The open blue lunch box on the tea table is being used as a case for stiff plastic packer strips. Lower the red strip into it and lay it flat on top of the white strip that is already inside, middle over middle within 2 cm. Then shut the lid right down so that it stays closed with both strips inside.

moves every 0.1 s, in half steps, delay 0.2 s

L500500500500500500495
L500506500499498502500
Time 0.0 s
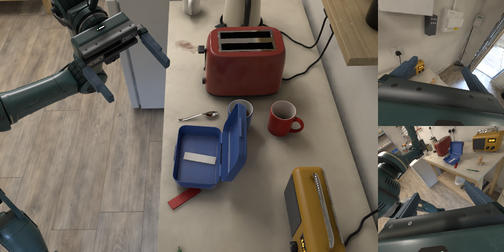C553 R389662257543537583584517449110e307686224 L477613359562525425422503437110e428669422

L501516503501494503490
L502536505501486507500
L501558509500480511495
L502576512501472513500
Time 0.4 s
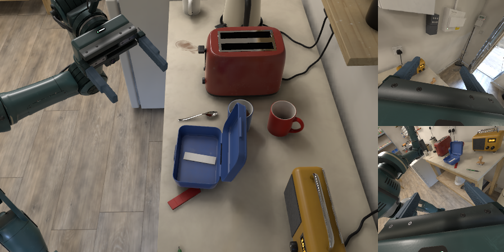C553 R389662257543537583584517449110e307686224 L477615359563526427424502435099e428671422

L503590514502466516494
L501596513503464519500
L500600515501464520495
L500600515502464520500
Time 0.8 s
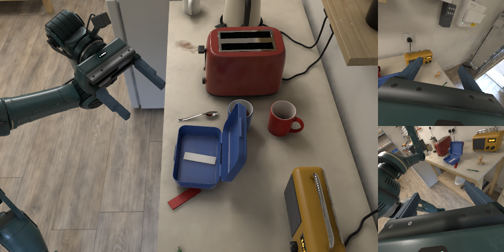C553 R389662257543537583584517449110e307686224 L477631362574534442440496420088e427682419

L500598515502464520495
L498600514503464519500
L498600516501464518495e465538507
L498598516501464518500e461524521
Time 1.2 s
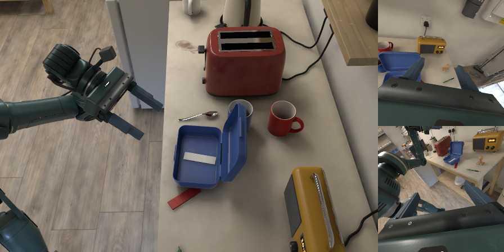C553 R389662257543537583584517449110e307686224 L477652365581545463463490408078e422693417

L496598516502464520494e460502540
L495596513502464520500e467486543
L497594512503464519495e477468545
L499594502501464518500e496448542
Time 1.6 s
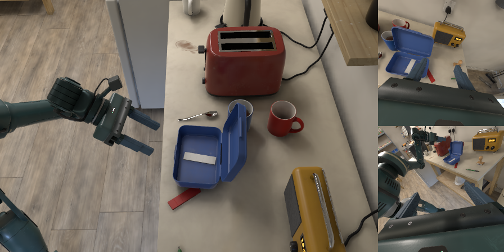C553 R389662257543537583584517449110e307686224 L477673368581556485490488401067e414699421

L503588493501466518495e518432529
L506584481501466520500e543414511
L509582473501464520495e563388493
L507570473499468517500e567374480
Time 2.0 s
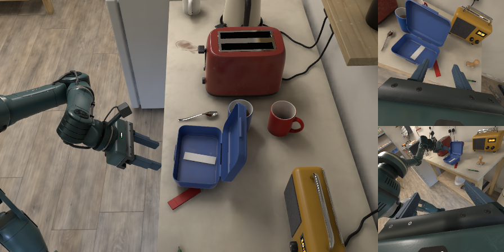C553 R389662257543537583584517449110e307687224 L477692368575566506516490402057e413690429

L506554479501476513500e557360472
L504544484500480511500e549338455
L503540486500480511500e542346435
L503548482499478513500
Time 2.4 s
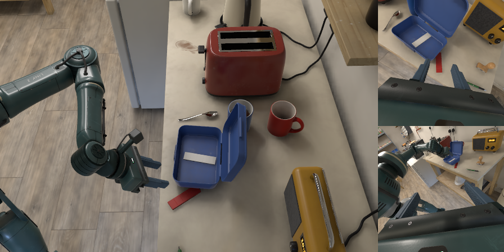C553 R389662257543537583584517449110e307686224 L478706364564574522538495408052e426664426

L505552476501476513500
L504546480500480511500
L502530486499488508500
L500514494498494504500
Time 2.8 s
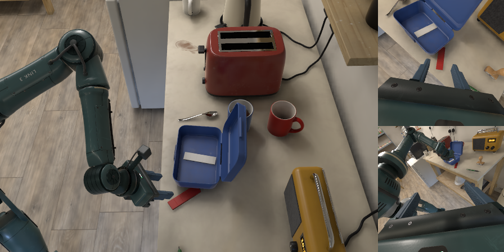C553 R389662257543537583584517449110e307686224 L479716360554578532553499415052e434639410

hold
L501500498
hold
hold
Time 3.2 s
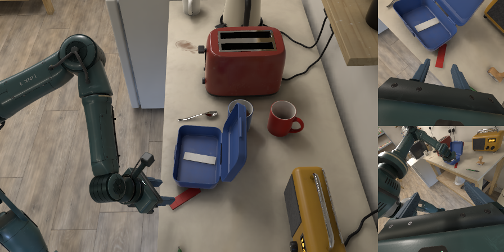C553 R389662257543537583584517449110e307686224 L479718359550579534557500418052e437637404

L503508503
L508518506
L518536509
L525552512500500500494
L528564516
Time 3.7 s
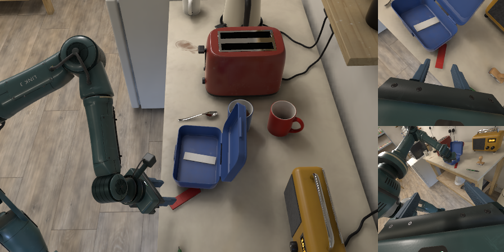C553 R389662257543537583584517449110e307686224 L480721360550579534556500417052e437638403

L530566517
L524558514500502500500
L516546509e511502468
L509532504e508494469
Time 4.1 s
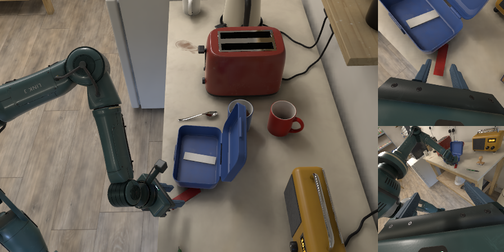C553 R389662257543537583584517449110e307686224 L486734363550579534556500417046e440641399

L504516502e505498483
L499508502e502502496
Le500502500
hold
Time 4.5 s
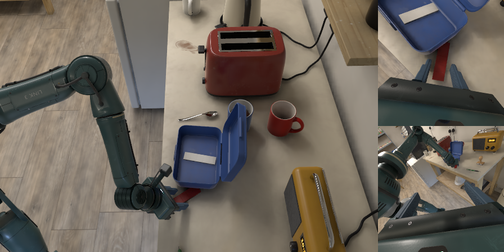C553 R389662257543537583584517449110e307686224 L488740364551579534556500417046e442642394

L500500500499500502460
L500500500499500502460
L501500498500500500460
L501500498501500498467
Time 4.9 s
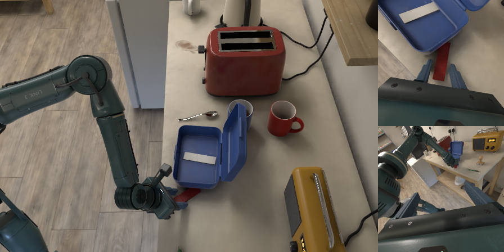C553 R389662257543537583584517449110e307687224 L488740364550580534556500417038e442642394

L500500500
L500500500500500500500
hold
hold
L499502497
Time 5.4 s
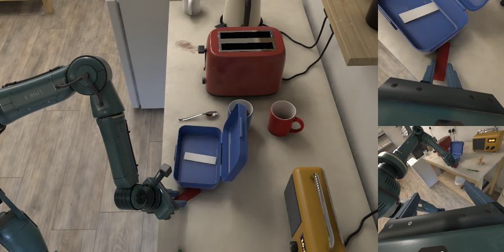C553 R389662257543537583584517449110e307687224 L488740364550579534556500417027e442642394

L495502491
L491500481
L488500476
L486500471
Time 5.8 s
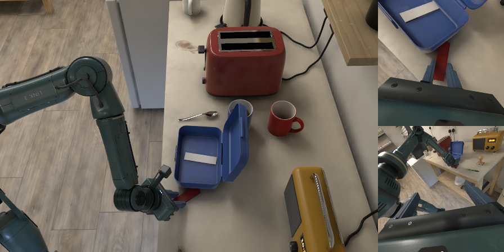C553 R389662257543537583584517449110e307686224 L487740363551579534556500417027e442642393

L485500472e505492467
L489500478e503484467
L495500487e502488475
Le500494489
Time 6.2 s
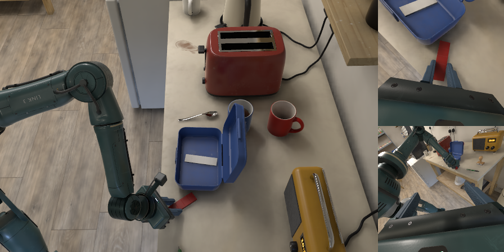C553 R389662257543537583584517449110e307686224 L485740357550579534556500417027e443641388

hold
hold
hold
L500494500
L500484500
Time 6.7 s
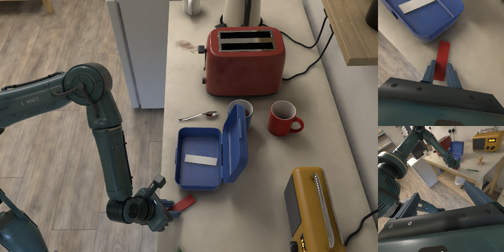C553 R389662257543537583584517449110e307686224 L484740356550579534556500417027e443639385

L501468503500504500500
L502452505500508500500
L505436509500516500500
L507426514500524500500
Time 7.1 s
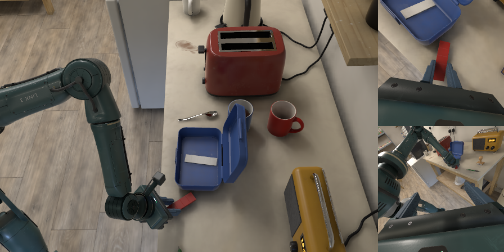C553 R389662257543537583584517449110e307686224 L484735356551580533554500416027e442637387

L510430523500530500500
L512440533501536498500e455488594
L517460544501538498500e451486582
L522474552503538499500e450480570
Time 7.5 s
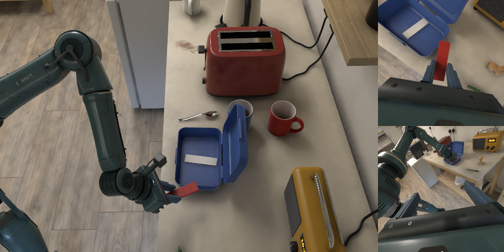C553 R389662257543537583584517449110e307686224 L486721360556580523538500408027e436632402

L524488562502536501500e450470553
L525498571500536500500e451456534
L525504575500538500500
L523510574500538500500
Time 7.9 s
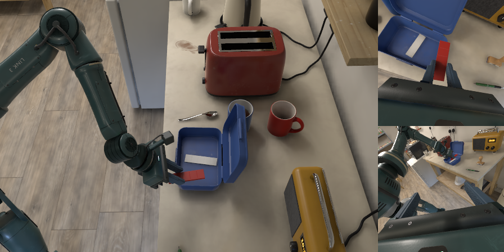C553 R389662257543537583584517449110e307686224 L490716371560580507511500401027e426628417

L521512565500534500500
L515514554500528500500
L511514537502520501500
L506510522502512501500
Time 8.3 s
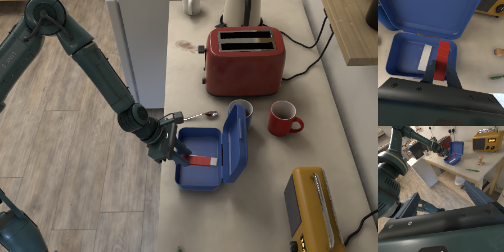C553 R389662257543537583584517449110e307686224 L495718386560580491486500401027e419621420

L503506510500506500500
hold
hold
L500500500
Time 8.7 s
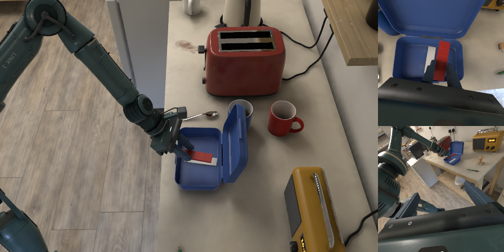C553 R389662257543537583584517449110e307686224 L496720390559580486477500403027e419620420

hold
L505506509500498500500
L510514517500496500500
L516530528500492500500
L520544534500492500500e514540512
L518554529501494498500e517556518
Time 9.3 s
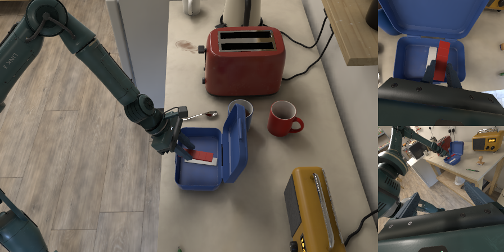C553 R389662257543537583584517449110e307686224 L497721392559580487479500402027e419622420

L510558517501496498500e513560521
L504550506e507552520
L502538501500498500500e505542513
L503522499e503526508
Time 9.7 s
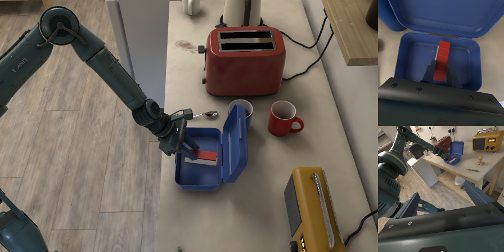C553 R389662257543537583584517449110e307686224 L500731397560579490483500401027e422632424

L500514500500500500516
hold
hold
hold
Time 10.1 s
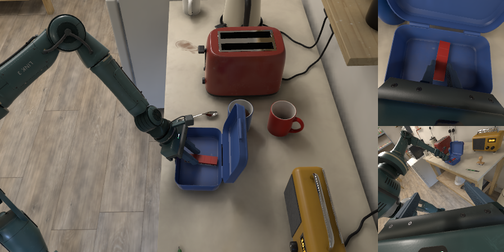C553 R389662257543537583584517449110e307686224 L501737398560579490484500401031e423638426

hold
hold
L500492500
L500480500
L506460500500498500500
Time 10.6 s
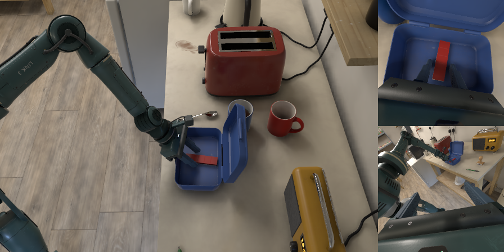C553 R389662257543537583584517449110e307686224 L500737398560579490483500401043e423638426

L513444501
L524424499499496502500
L531412498499494502500
L543402496502492501500e529388335
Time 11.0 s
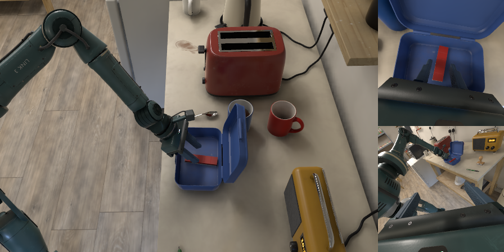C553 R389662257543537583584517449110e307686224 L502730398560579491484500401043e422631423

L548404494502492501500e532414301
L551406486499494502500e522452325
L552408489499494502500e505476392
L558414496500492500500e500492452
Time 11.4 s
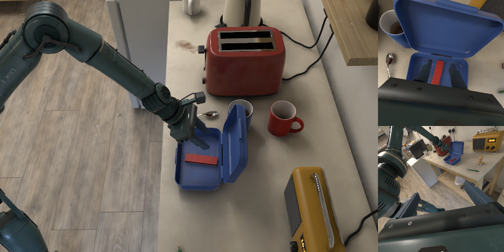C553 R389662257543537583584517449110e307686224 L510710397561579494489500401043e427611394

L567420499500492500500e506506481
L576450499500492500500e524530484
L581480498498492499500
L577520501498494499500
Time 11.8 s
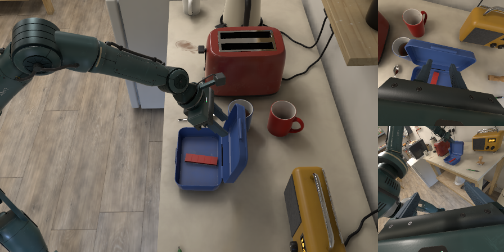C553 R389662257543537583584517449110e307687224 L522692395560580496493500400043e428609378

L573548502500496500500
L562562502501496498500
L549562501
L534546501
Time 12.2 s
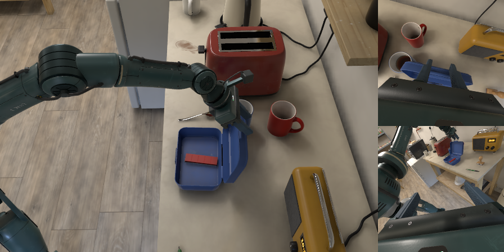C553 R389662257543537583584517449110e307686224 L538694394559580498497500400043e438623375

L523532501
L513516501
hold
hold
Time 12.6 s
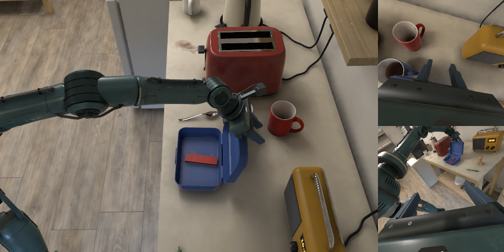C553 R389662257543537583584517449110e307686224 L546704394560580499498500400043e444638376

L491496501
L482490501
L466482499
L451476499
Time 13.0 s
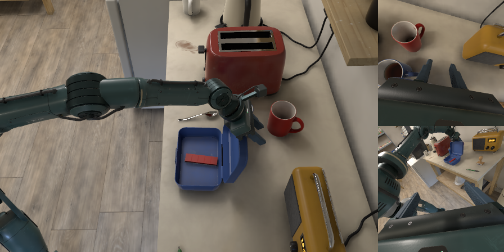C553 R389662257543537583584517449110e307686224 L546705394560580499498500400043e444639376

L439476501
L433478501e461420516
L428484501e458426524
L426490502499502502500e456434527
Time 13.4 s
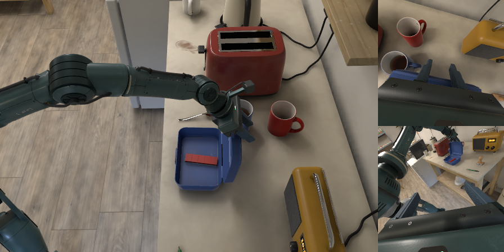C553 R389662257543537583584517449110e307686224 L537700394561580499498500400043e439625376

L419500503
L412510503500500500500
L410526504501500498500
L408540503
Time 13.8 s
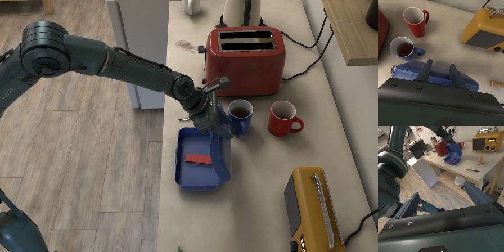C553 R389662257543537583584517449110e307686224 L521698395560580499498500400043e429610382

L416552504500500500500
L425560504e469528613
L441562502500500500500e479548610
L455562499e488554586
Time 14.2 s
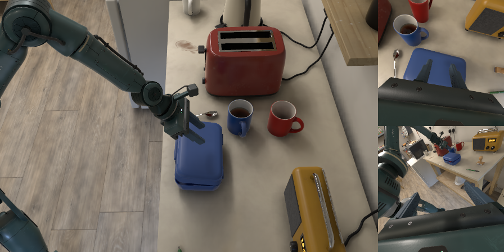C553 R389662257543537583584517449110e307686224 L503705396562579499498500400043e420605398

L470550499e499546556
L481542499e503538536
L489532500e505530524
L493528501e504526517
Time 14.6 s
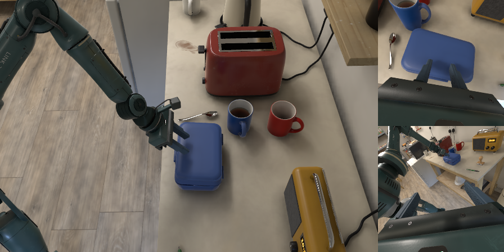C553 R389662257543537583584517449110e307686224 L493718396561579499498500400043e417615417

L493530501499500502500e506522511
L495530502
hold
hold
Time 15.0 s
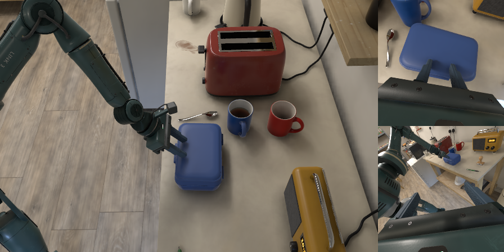C553 R389662257543536583584517449110e307687224 L492721396563577499498500400043e417620421

hold
L495522502
L495516502
L495500502
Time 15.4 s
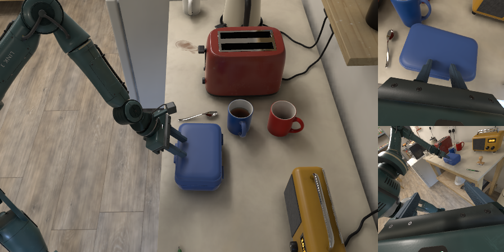C553 R389662257543536583584517449110e307686224 L492721396564577499498500400043e417620421

L493480501500500506516
L493450501
L489426500500500500528
L480416501
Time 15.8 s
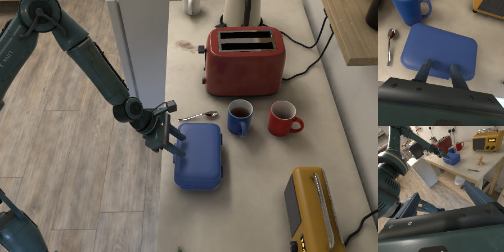C553 R390662257543537583584517449110e307687224 L491718397562579499498500400052e416617419

L471416501500502500515
L473432502
L478450502e462456465
L484460502e463476491
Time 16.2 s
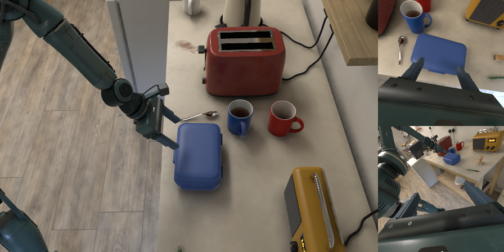C553 R389662257543537583584517449110e307686224 L486701397562578499498500400080e407602411

L484462502e456494529
L482468501501500503500e455502540
L482474501501500503500e464504535
L489484500e479504520
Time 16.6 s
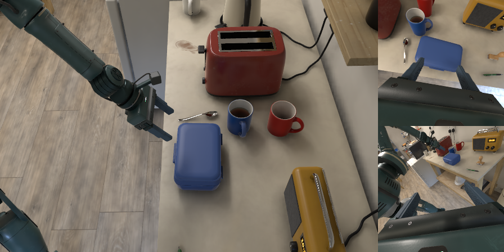C553 R389662257543537583584517449110e307686224 L483692397562578498498500400080e398596410

hold
hold
hold
hold
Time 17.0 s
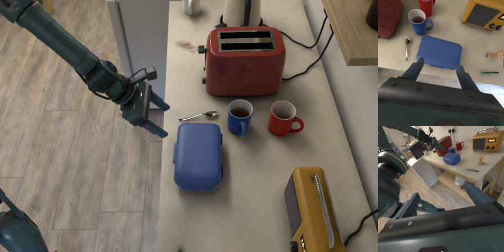C553 R389662257543537583584517449110e307686224 L481689397562579499498500400080e393597415

hold
hold
hold
hold
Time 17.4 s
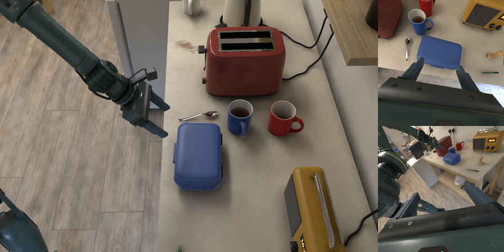C553 R389662257543537583584517449110e307686224 L481690397562579499498500400080e393597414

hold
hold
hold
hold
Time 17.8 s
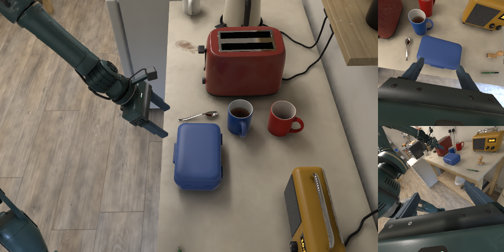C553 R389662257543537583584517449110e307686224 L481690397562579499498500400080e393597414

done
